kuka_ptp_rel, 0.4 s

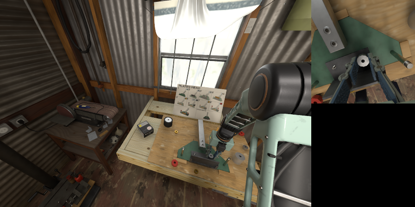R joints -25 29 -19 117 17 35 165, 454 67 66, 1 1 -100, 16 -99 -1, 27. Torso joints 413. Base. Camera -6 180 689, 69 43 -58, 53 -85 0

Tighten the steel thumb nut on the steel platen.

PTP_REL {A1 1.64, A2 -0.44, A3 1.97, A4 0.06, A5 -2.00, A6 -0.18, A7 -18.52}
GRIP(37.1)
